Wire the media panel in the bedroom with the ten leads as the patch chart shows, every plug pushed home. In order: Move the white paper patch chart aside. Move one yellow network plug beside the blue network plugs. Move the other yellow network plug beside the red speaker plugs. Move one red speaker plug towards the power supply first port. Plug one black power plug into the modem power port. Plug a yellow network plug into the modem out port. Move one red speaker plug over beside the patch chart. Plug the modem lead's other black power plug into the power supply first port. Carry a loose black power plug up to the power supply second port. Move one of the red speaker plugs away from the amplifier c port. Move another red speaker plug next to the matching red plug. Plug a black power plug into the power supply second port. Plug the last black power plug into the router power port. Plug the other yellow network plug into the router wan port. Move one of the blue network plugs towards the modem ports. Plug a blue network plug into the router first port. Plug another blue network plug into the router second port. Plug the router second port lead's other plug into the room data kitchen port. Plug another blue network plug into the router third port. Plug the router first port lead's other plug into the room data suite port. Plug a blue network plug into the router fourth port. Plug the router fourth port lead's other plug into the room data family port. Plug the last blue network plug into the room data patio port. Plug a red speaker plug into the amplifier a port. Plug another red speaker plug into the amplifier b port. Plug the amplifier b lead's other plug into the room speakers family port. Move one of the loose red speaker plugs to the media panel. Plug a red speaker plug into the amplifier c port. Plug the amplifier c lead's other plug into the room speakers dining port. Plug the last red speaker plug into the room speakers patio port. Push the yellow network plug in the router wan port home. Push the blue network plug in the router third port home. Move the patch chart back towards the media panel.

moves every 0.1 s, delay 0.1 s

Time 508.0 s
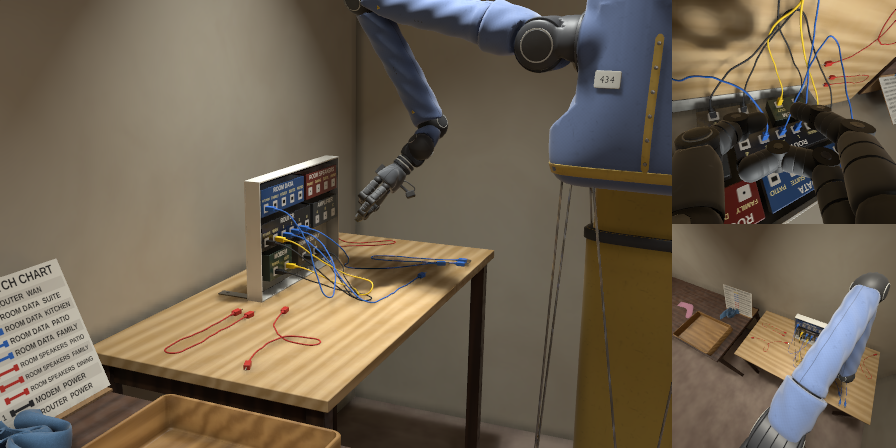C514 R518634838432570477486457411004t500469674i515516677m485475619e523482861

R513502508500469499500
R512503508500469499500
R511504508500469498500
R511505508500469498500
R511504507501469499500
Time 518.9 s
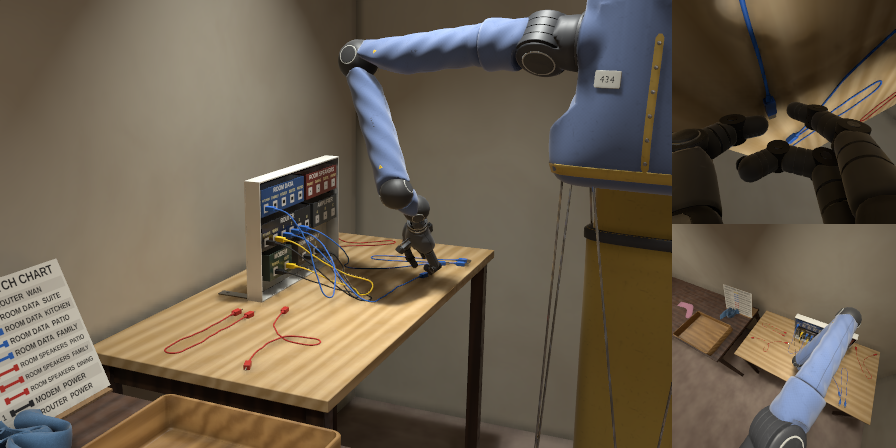C514 R565678858513577562440456567000t500471664i515512678m485475619e520527862

Rt500502503
R501501500t500502504
Rt500501505
hold
Rt500499502
Rt500499501
Rt500499501
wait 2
R502505501500506500500
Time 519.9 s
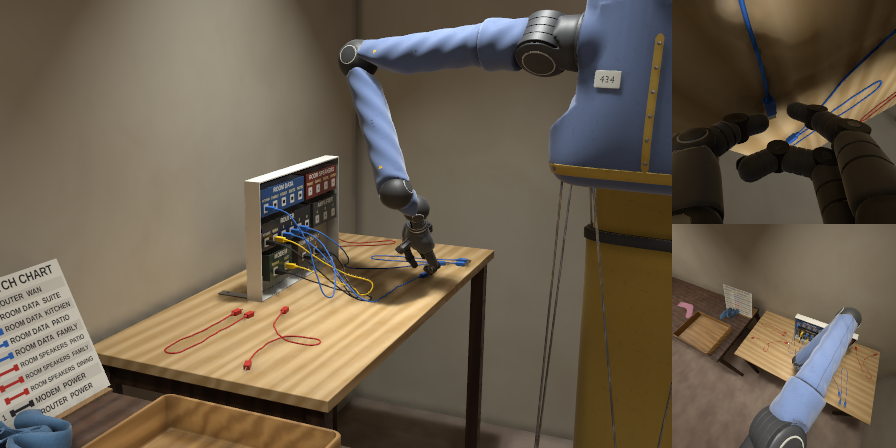C514 R565678859513577562440456567000t500471670i515512678m485475619e520527862

R504509502500512500500
R504512502500513500500
R504512501500510500500
R503509501500506500500
R502506501
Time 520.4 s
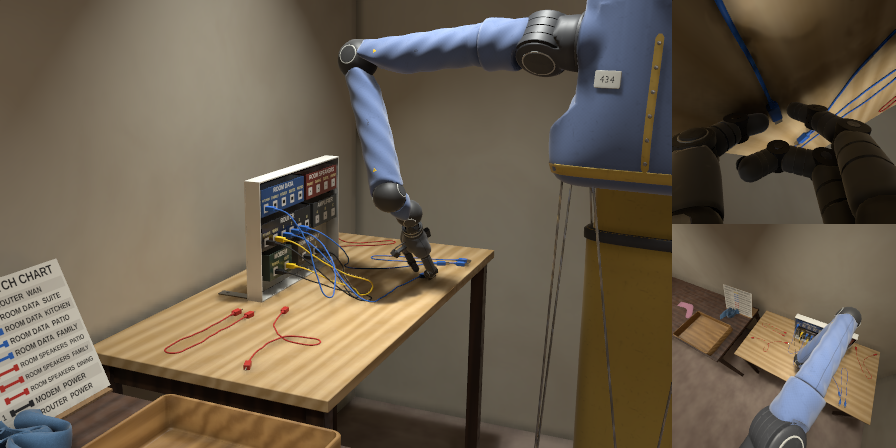C514 R566683859523577559452456576000t500471670i515512678m485475619e520528863

R501504500
R501503500500500500500t500503497
Rt500503495
Rt500500496
Rt500500499
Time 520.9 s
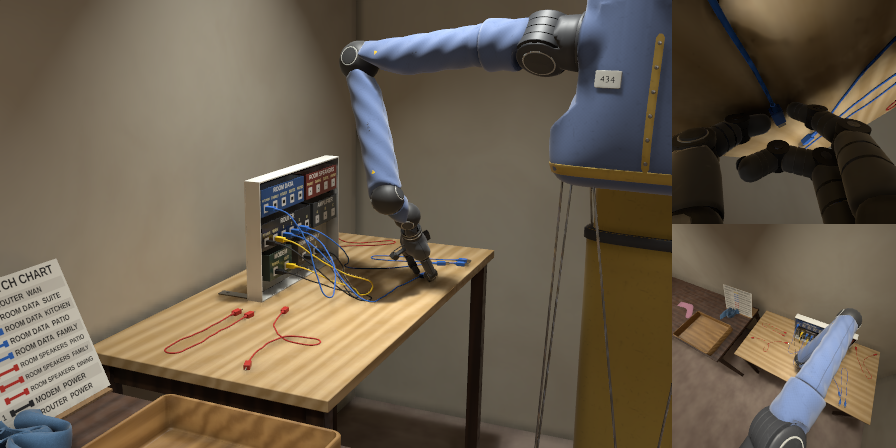C514 R566684860524577559453456577000t500474667i515512678m485475619e521529863

Rt500498503
Rt500498504
R502500500
R502500500t500499502
Rt500500499
